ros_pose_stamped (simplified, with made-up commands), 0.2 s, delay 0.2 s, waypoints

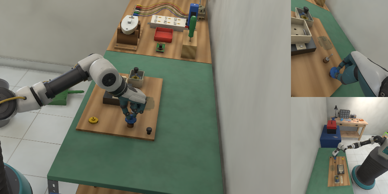R 560 -468 58, 4 0 -100, 100 0 4, 0, tips 15 35 124, 16 58 126, 6 44 65, -10 41 58, -21 40 53. Base. Camera 52 -1354 791, 45 71 -54, 87 -48 9
pose: {position: {x: 0.5596, y: -0.4681, z: 0.0582}, orientation: {x: 0.707, y: 0.707, z: 0.016, w: 0.015}}
gripper: {position: 0.0004}
thumb: {thumb_x: 0.0149, thumb_y: 0.0354, thumb_z: 0.1244}
index: {index_x: 0.0158, index_y: 0.0575, index_z: 0.1256}
middle: {middle_x: 0.0064, middle_y: 0.0442, middle_z: 0.0654}
ring: {ring_x: -0.0097, ring_y: 0.0406, ring_z: 0.0582}
little: {little_x: -0.0215, little_y: 0.0404, little_z: 0.0527}
base: {forward: 0.0000, left: 0.0000, turn_left: 0.000}

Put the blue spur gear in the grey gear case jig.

pose: {position: {x: 0.5690, y: -0.4275, z: 0.1054}, orientation: {x: 0.709, y: 0.705, z: 0.018, w: 0.020}}
gripper: {position: 0.0001}
thumb: {thumb_x: 0.0154, thumb_y: 0.0424, thumb_z: 0.1229}
index: {index_x: 0.0168, index_y: 0.0505, index_z: 0.1234}
middle: {middle_x: 0.0063, middle_y: 0.0441, middle_z: 0.0651}
ring: {ring_x: -0.0097, ring_y: 0.0425, ring_z: 0.0584}
little: {little_x: -0.0208, little_y: 0.0397, little_z: 0.0529}
base: {forward: -0.0001, left: 0.0001, turn_left: 0.000}
